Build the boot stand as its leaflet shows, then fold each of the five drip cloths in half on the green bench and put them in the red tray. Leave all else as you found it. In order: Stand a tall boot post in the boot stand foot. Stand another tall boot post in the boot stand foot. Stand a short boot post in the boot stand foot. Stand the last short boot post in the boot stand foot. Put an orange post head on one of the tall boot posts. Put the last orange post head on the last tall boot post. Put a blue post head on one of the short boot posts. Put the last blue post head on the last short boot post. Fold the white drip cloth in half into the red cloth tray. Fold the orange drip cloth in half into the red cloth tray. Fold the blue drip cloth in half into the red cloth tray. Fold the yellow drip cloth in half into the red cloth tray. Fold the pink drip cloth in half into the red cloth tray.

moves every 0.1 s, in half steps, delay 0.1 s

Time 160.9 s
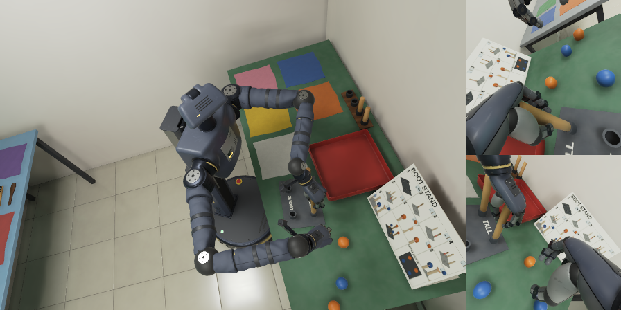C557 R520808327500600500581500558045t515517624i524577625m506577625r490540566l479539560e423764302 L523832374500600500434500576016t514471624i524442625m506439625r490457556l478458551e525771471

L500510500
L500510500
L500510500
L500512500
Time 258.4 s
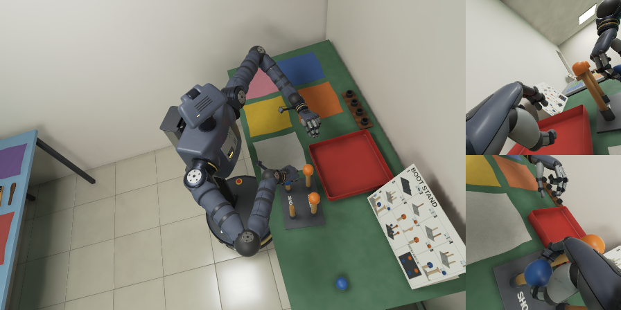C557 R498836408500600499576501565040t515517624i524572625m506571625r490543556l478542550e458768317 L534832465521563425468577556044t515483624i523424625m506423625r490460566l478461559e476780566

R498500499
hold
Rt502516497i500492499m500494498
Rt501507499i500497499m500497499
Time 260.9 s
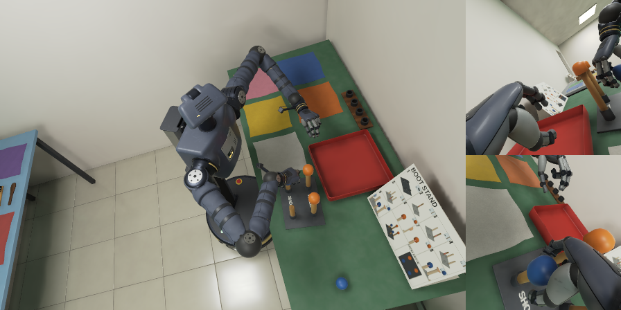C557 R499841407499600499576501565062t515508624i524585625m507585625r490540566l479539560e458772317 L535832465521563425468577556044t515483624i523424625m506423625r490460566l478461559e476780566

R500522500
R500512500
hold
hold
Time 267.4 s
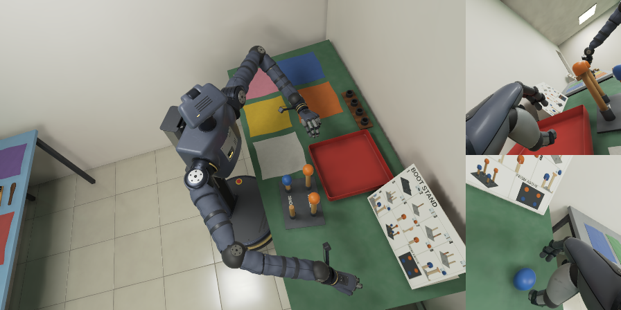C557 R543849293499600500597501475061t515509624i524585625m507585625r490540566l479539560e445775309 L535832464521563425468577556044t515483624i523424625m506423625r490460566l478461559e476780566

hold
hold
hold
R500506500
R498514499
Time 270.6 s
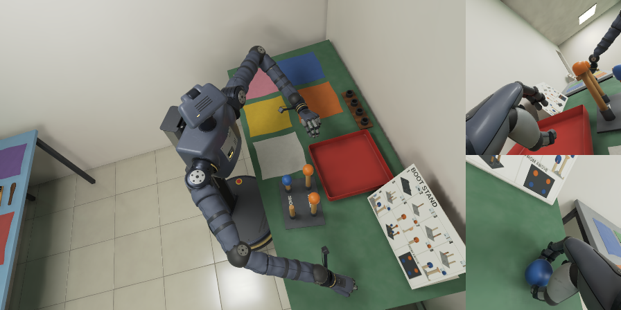C557 R542865294499600500597501475040t515518624i524574625m507572625r490540564l479539557e447783312 L535832464521563425468577556044t515483624i523424625m506423625r490460566l478461559e476780566

Rr500500497l501501498
Rr500500497l501501498
R500498500m500492498r500500497l500500498
R500490500
R499480502r500501497l500500498
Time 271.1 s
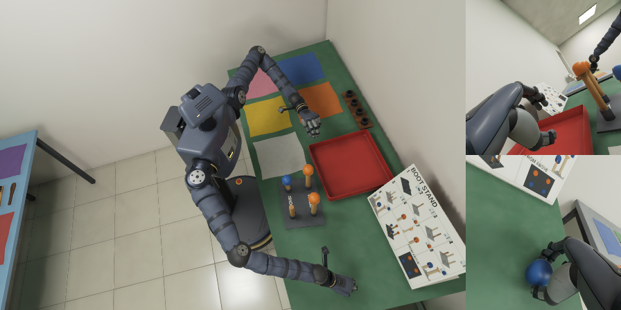C557 R542865294499600500597501475040t515518624i524574625m506572625r490540560l479541555e447783312 L535832464521563425468577556044t515483624i523424625m506423625r490460566l478461559e476780566

R497468501
R497458501e488472491
R497446501t501518497r499501499l500501498e491466490
R496436505
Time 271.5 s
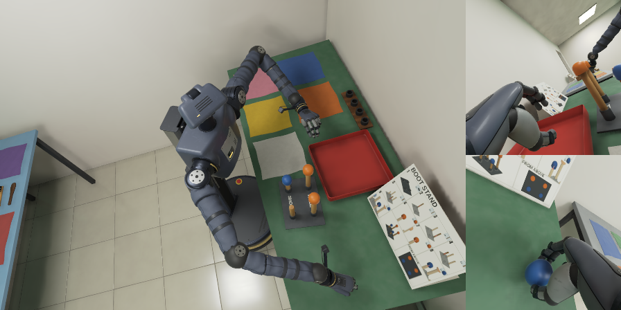C557 R542859294499600500597501475040t515518624i524574625m506572625r491541557l479541552e446780310 L535832464521563425468577556044t515483624i523424625m506423625r490460566l478461559e476780566

R492426510500496500500
R485420516500494500500r500502499
R474424529502488501500
R463436542502480501500
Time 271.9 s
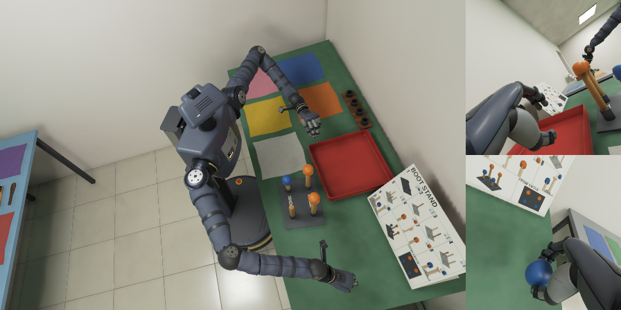C557 R540844296500600500597500477040t514518624i524574625m506572625r490542557l478541551e440772307 L535832464521563425468577556044t515483624i523424625m506423625r490460566l478461559e476780566

R452452554500474500500e442478483
R446464563500470500500e444480485
R445472567501468503500
R445474567501468503500
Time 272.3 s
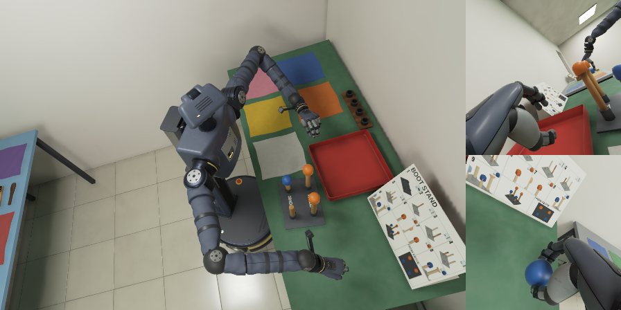C557 R531833307500600500600500494040t514518624i524574625m506572625r490543556l478542551e429767303 L534832464521563425468577556044t515483624i523424625m506423625r490460566l478461559e476780566

R445474567502468501500
R442476568502466501500
R442474568502466501500
R445476567502468501500
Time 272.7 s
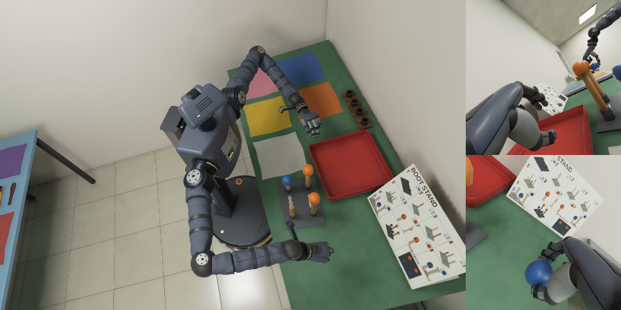C557 R519827321500600499598500518040t514518624i524574625m506572625r490543556l478542551e418766302 L535832464521563425468577556044t515483624i523424625m506423625r490460566l478461559e476780566

R446476569502468501500
R449478573501468503500e477494500
R456482577501472503500e489494500
R464488583500474500500e500496500
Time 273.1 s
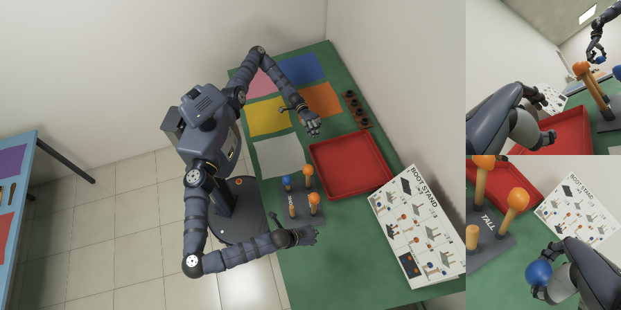C557 R507822335499600499591501540040t514518624i524574625m506572625r490543556l478542551e410766301 L535832464521563425468577556044t515483624i523424625m506423625r490460566l478461559e476780566

R473496588500478500500e515496501
R481500589502480501500e525492501
R486502589502482501500e533492502
R489502586502484501500e543488505
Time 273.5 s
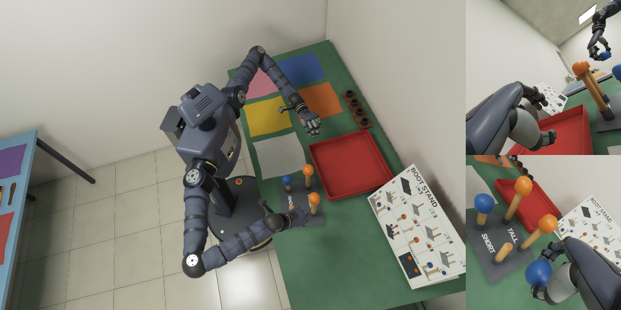C557 R501821354500600499583501555040t514518624i524574625m506572625r490543556l478542551e412765301 L534832464521563425468577556044t515483624i523424625m506423625r490460566l478461559e476780566

R491506576500486500500
R493512564500490500500
R496524544502494501500
R502532522502496501500
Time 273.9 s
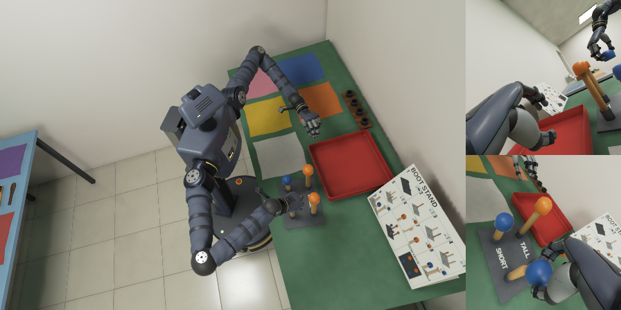C557 R499822368500600499578501563040t514518624i524574625m506572625r490543556l478542551e421763302 L535832465521563425468577556044t515483624i523424625m506423625r490460566l478461559e476780566

R505530508
R503524503
R502514501
hold
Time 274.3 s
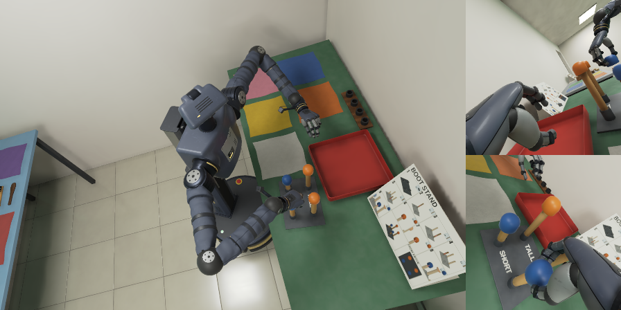C557 R499828373499600500576501565040t514518624i524574625m506572625r490543556l478542551e425765303 L535832464521563425468577556044t515483624i523424625m506423625r490460566l478461559e476780566

hold
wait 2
R499502497
hold
R501504498
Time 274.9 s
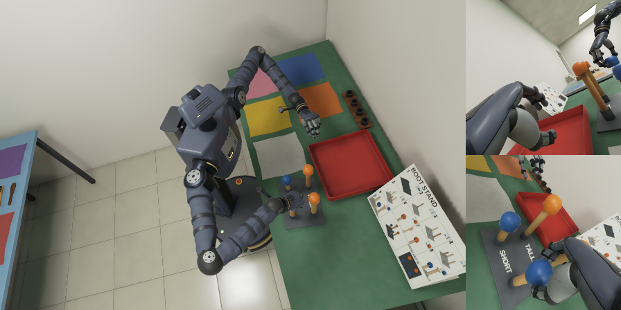C557 R499829373499600500576501565040t514518624i524574625m506572625r490543556l478542551e425766303 L535832465521563425468577556044t515483624i523424625m506423625r490460566l478461559e476780566

R500506500
R500506500
R500506500
R500506500
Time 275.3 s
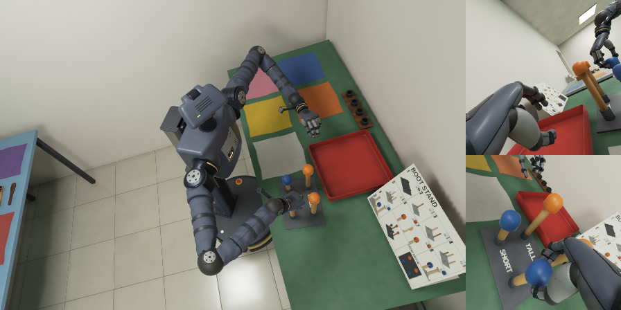C557 R499830373499600500576501565040t514518624i524574625m506572625r490543556l478542551e425766303 L535832465521563425468577556044t515483624i523424625m506423625r490460566l478461559e476780566

R500508500
R500510500
R500510500
R498510499
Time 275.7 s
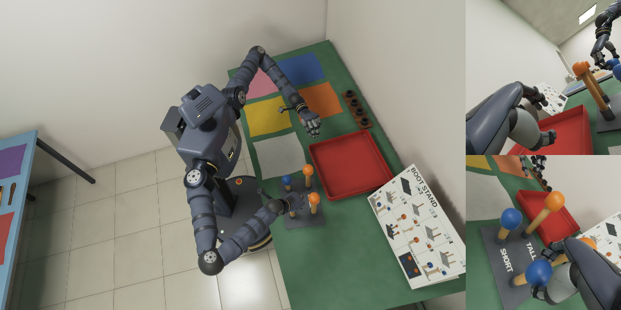C557 R499832373499600500576501565040t514518624i524574625m506572625r490543556l478542551e426767303 L535832465521563425468577556044t515483624i523424625m506423625r490460566l478461559e476780566

R498512499
R500512500
R500510500
R500510500
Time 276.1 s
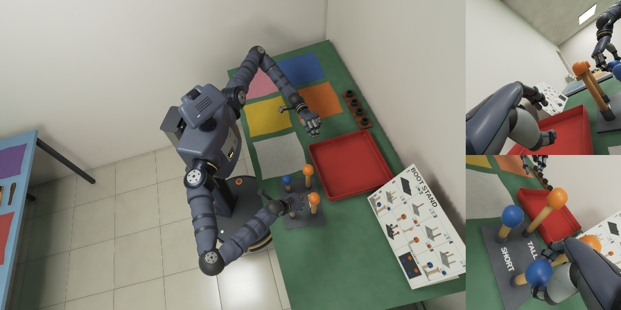C557 R499835373499600500576501565040t514518624i524574625m506572625r490543556l478542551e426768303 L534832465521563425468577556044t515483624i523424625m506423625r490460566l478461559e476780566

R500512500
R500512500
R500512500
R500500500
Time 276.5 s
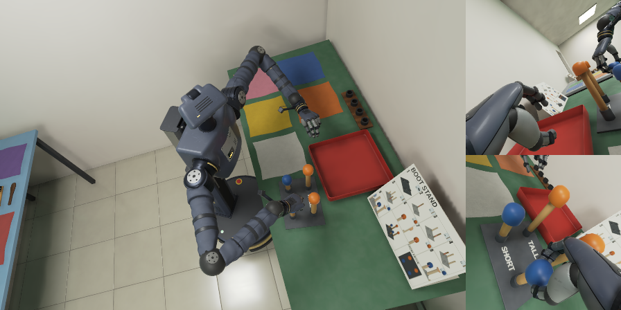C557 R499836373499600500576501565040t514518624i524574625m506572625r490543556l478542551e426769303 L534832465521563425468577556044t515483624i523424625m506423625r490460566l478461559e476780566

hold
hold
R498500499
hold
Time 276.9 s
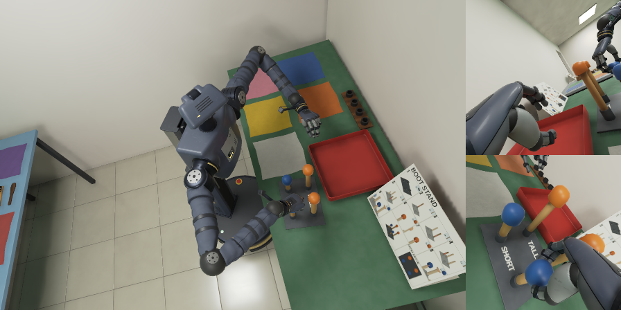C557 R500836373499600500576501565040t514518624i524574625m506572625r490543556l478542551e426769303 L535832464521563425468577556044t515483624i523424625m506423625r490460566l478461559e476780566

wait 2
Rt502512498i499493499m500495499
Rt500503500i500498500m500499500
Rt500499500i500501500m500501500
Rt500498500i500502500m500502500
Rt500497500i500504500m500504500
Rt500495500i500505500m500507500r500500501l500500501
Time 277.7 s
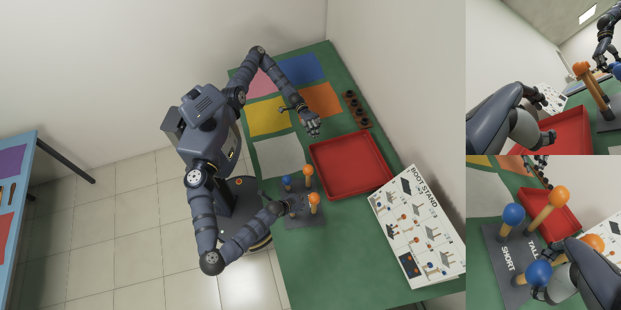C557 R499836373499600500576501565043t514516625i524575625m506573625r490543556l478542551e426769303 L534832465521563425468577556044t515483624i523424625m506423625r490460566l478461559e476780566

Rt500492500i500510500m500511500r500498504l500499503
Rt501494500i500507500r500499503l501497504
Ri500505500r500498506l501498505
Rr500499505l500499503
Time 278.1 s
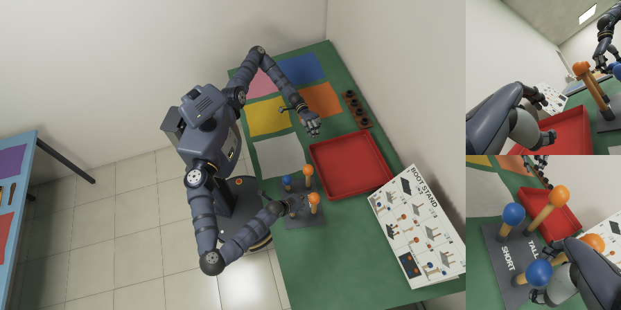C557 R499836373499600500576501565060t514509625i524584625m506584625r490541559l478540553e426769303 L535832465521563425468577556044t515483624i523424625m506423625r490460566l478461559e476780566

Rr500500504l500500502
Rr500500502l500500502
Rr500500502
Rl500500502
Rr500500502
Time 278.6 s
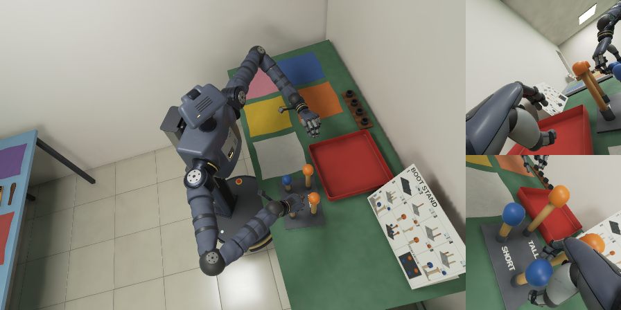C557 R499836373499600500576501565062t515508625i524585625m506585625r490541564l478539557e426769303 L535832465521563425468577556044t515483624i523424625m506423625r490460566l478461559e476780566

R500502500l500500502
R503508499
R505516498
R505524498
R503530497
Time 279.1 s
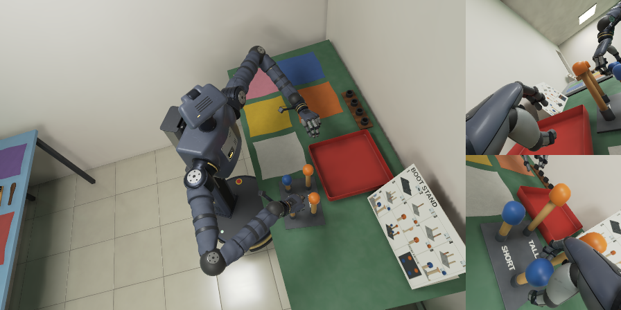C557 R500838373499600500576501565062t515508625i524585625m506585625r490541566l478539560e427769303 L534832465521563425468577556044t515483624i523424625m506423625r490460566l478461559e476780566

R503532497
R501530498
R500526500
R500518500
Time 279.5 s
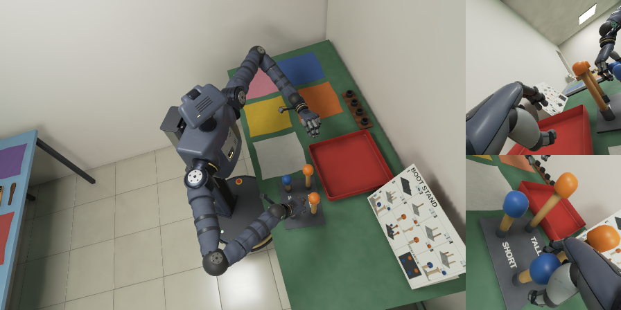C557 R501844372499600500576501565062t515508625i524585625m506585625r490541566l478539560e428772303 L535832465521563425468577556044t515483624i523424625m506423625r490460566l478461559e476780566

hold
hold
hold
R500502500
R500506500
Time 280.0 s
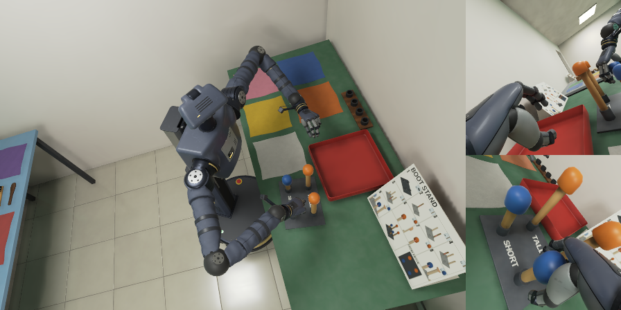C557 R501847372499600500576501565062t515508625i524585625m506585625r490541566l478539560e429773303 L535832465521563425468577556044t515483624i523424625m506423625r490460566l478461559e476780566

R500510500
R500512500
R498512499
R497512501
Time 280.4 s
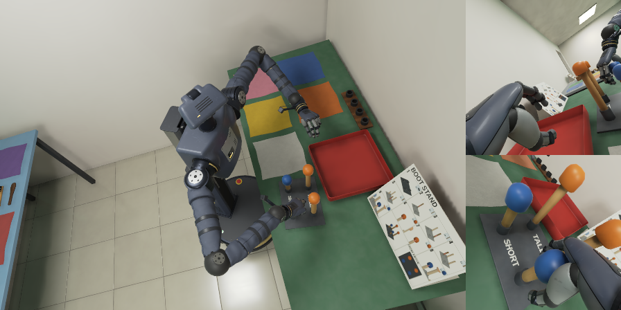C557 R501849372499600500576501565062t515508625i524585625m506585625r490541566l478539560e429774303 L535832465521563425468577556044t515483624i523424625m506423625r490460566l478461559e476780566

R500510500
R500514500
R501518498
R499522497
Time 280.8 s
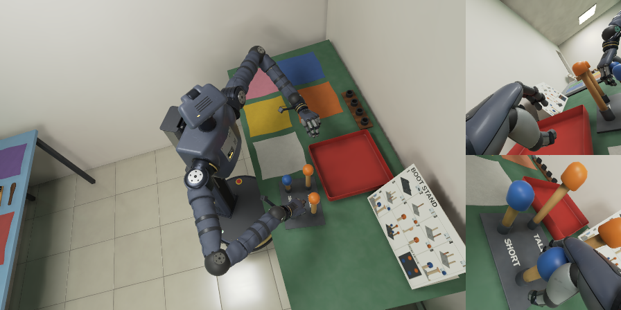C557 R501850372500600500576500565062t515508625i524585625m506585625r490541566l478539560e430775304 L534832465521563425468577556044t515483624i523424625m506423625r490460566l478461559e476780566

R497526497
R503502499500500500500t500501500
R500500496499500502500
hold
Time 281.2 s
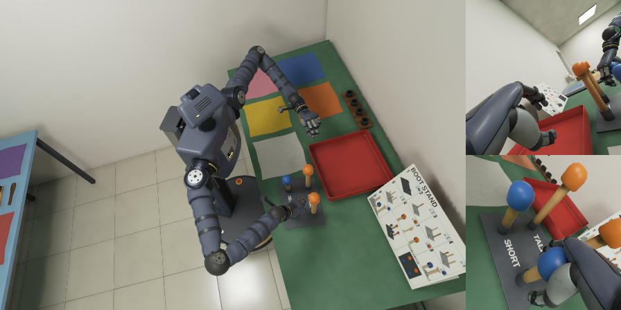C557 R501850373500600501576499565063t515507624i524585625m506585625r490541566l478539560e429775304 L534832465521563425468577556044t515483624i523424625m506423625r490460566l478461559e476780566

R498504499
hold
Rt500502500
hold
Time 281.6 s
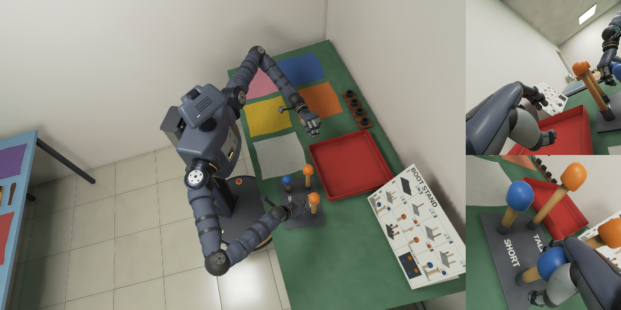C557 R501850372500600501576500565062t515508624i524585625m506585625r490541566l478539560e429775304 L534832465521563425468577556044t515483624i523424625m506423625r490460566l478461559e476780566

R497498497497500501500
R493488497t499501500
R490474498
R490462498
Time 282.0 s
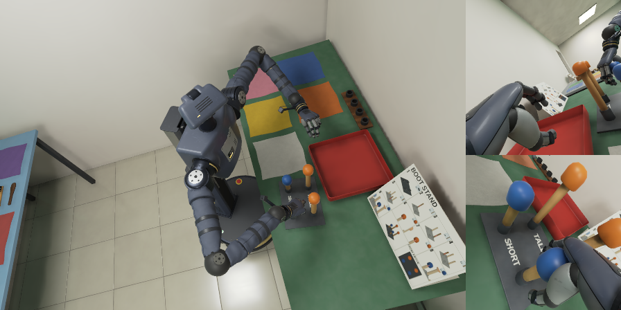C557 R500849372499600499576501565061t515509624i524585625m506585625r490541566l478539560e429774303 L535832465521563425468577556044t515483624i523424625m506423625r490460566l478461559e476780566

R492448499t500499500
R492438499
R494426498
R496416499e482466497
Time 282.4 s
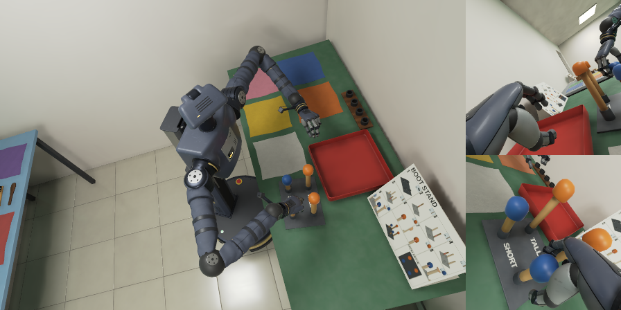C557 R498838372500600499576501565061t515509624i524585625m506585625r490541566l478539560e425771302 L535832465521563425468577556044t515483624i523424625m506423625r490460566l478461559e476780566

R495414496500508500500e481462499
R491418490499518502500e474472496
R489428483499528502500e473480498
R490438481500532500500
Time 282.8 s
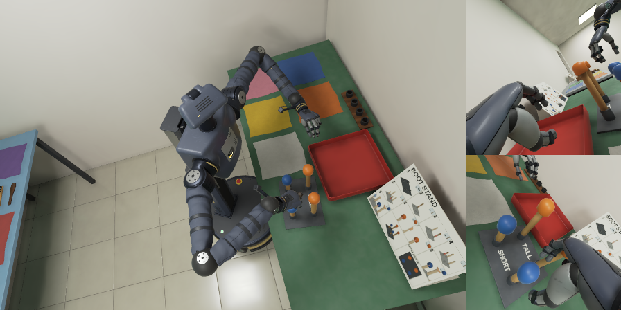C557 R497820370500600499580501560062t515508624i524585625m506585625r490541566l478539560e420764302 L535832465521563425468577556044t515483624i523424625m506423625r490460566l478461559e476780566

R490444481500532500500
R490448481500532500500
R491452484500528500500
R492456486500526500500
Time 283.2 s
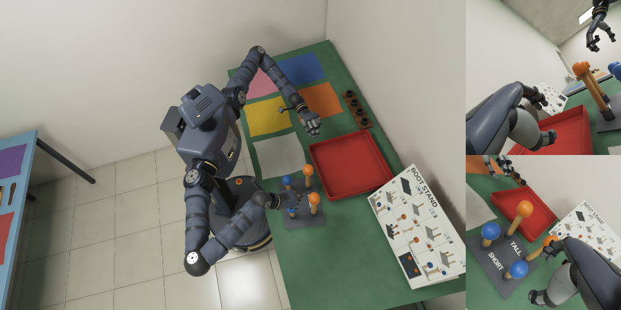C557 R495808366500600499592501539062t515508624i524585625m506585625r490541566l478539560e414761302 L534832464521563425468577556044t515483624i523424625m506423625r490460566l478461559e476780566

R494464487499522502500
R495472490499518502500
R497476492500512500500
R496482494500510500500
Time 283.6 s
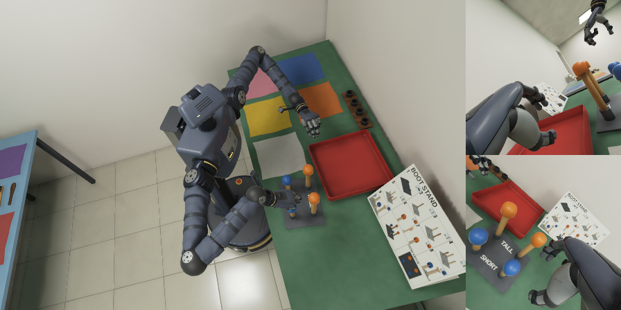C557 R493800364499600500597501523062t515508624i524585625m506585625r490541566l478539560e412759302 L534832465521563425468577556044t515483624i523424625m506423625r490460566l478461559e476780566

R497490497
hold
hold
L502494501504498501500
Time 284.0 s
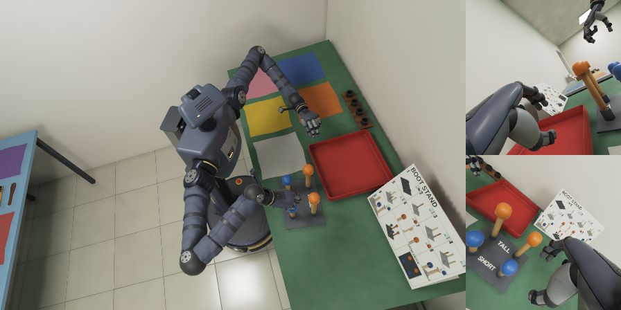C557 R493797363499600500598501519062t515508624i524585625m506585625r490541566l478539560e412758302 L534832465521563425468577556044t515483624i523424625m506423625r490460566l478461559e476780566

L502488501507494505500
L502478501512490509500
L502474501517488511500
L502468501519486512500
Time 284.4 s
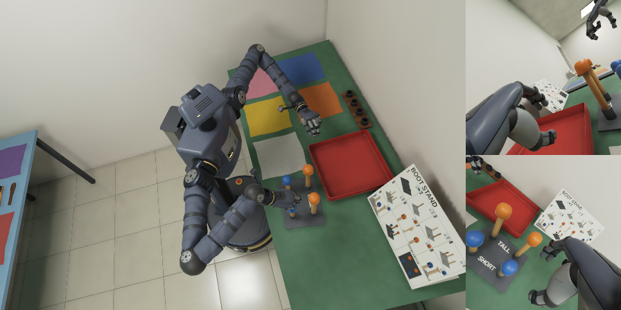C557 R493798363499600500598501519062t515508624i524585625m506585625r490541566l478539560e412758302 L535829465521567429463573558044t515483624i523424625m506423625r490460566l478461559e475776567

L504466501521486512500
L504466501523486513500
L504464501523484513500
L506464502520484514500
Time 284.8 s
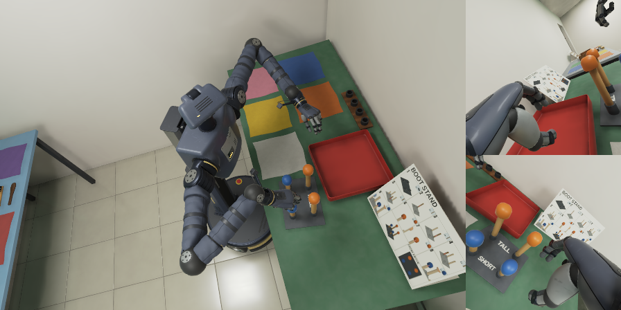C557 R493798363499600500598501519062t515508624i524585625m506585625r490541566l478539560e412758302 L536824466521578441452561563044t515483624i523424625m506423625r490460566l478461559e473767568

L506466500520484514500
L506468500522484515500
L506464500521484512500
L504466501521484512500
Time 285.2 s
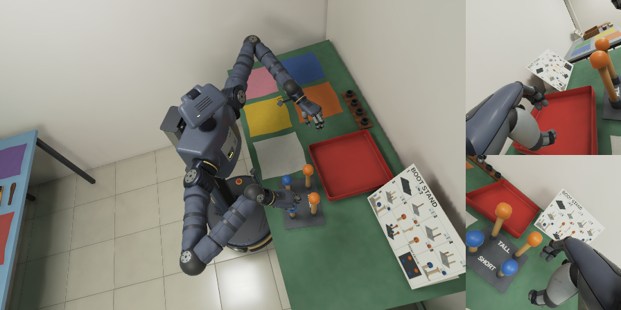C557 R493798363499600500598501519062t515508624i524585625m506585625r490541566l478539560e412758302 L537816466518589459437543565044t515483624i523424625m506423625r490460566l478461559e472764568

L506466502523484513500
L506466502522484515500
L506468502522484515500e558610464
Re499494502 L507468503523484513500e570604450
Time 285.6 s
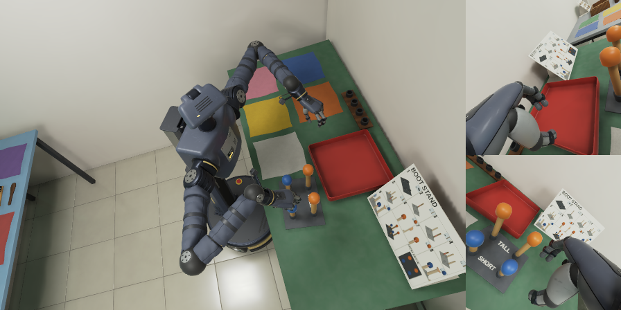C557 R493798363499600500598501519062t515508624i524585625m506585625r490541566l478539560e412758302 L537810467514595474427528563044t515483624i523424625m506423625r490460566l478461559e477775566

L506468500523486513500
L506470500521486512500
L504474500519488512500
L504480500515490510500
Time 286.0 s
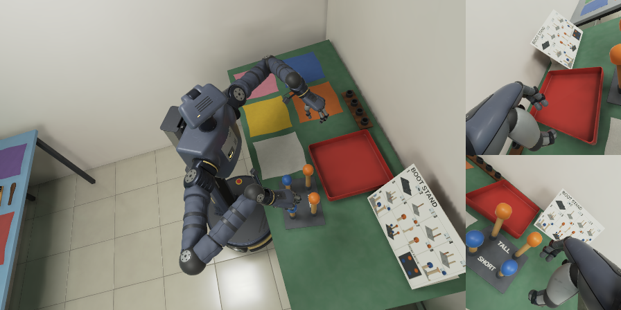C557 R493798363499600500598501519062t515508624i524585625m506585625r490541566l478539560e412758302 L538802468505600491418509556044t515483624i523424625m506423625r490460566l478461559e492791555

R500500500 L502486501512492507500
L502492501
hold
hold
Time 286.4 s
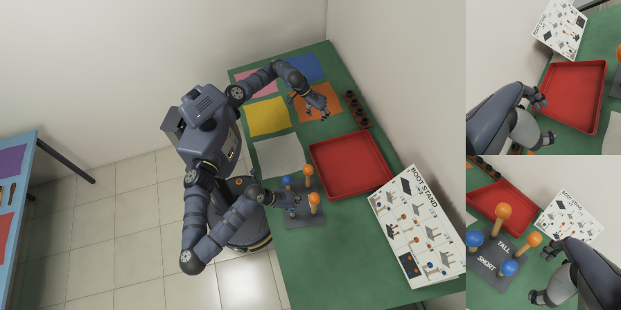C557 R493798363499600500598501519062t515508624i524585625m506585625r490541566l478539560e412758302 L539799468500600500415500552044t515483624i523424625m506423625r490460566l478461559e500791548

B500500499
B500500491
B500500476
R499500497 B500500459
